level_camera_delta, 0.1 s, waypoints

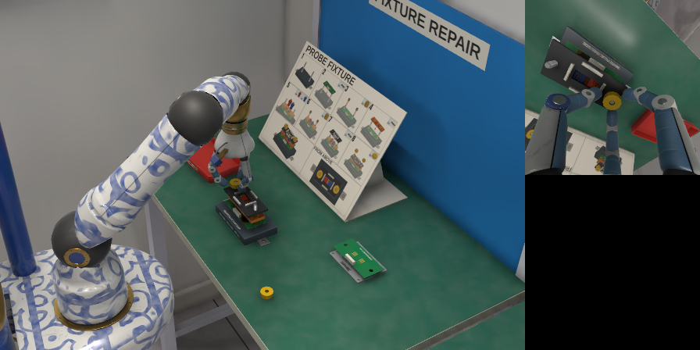R -64 1039 1378, -1 100 0, -57 0 82, 36, tips 0 -27 146, 21 14 146, -23 12 146. Base. Camera 1131, 0 60 80, 100 0 0

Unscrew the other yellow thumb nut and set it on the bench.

R500500500500530500501t500500500i501499500m500500500 B500500500
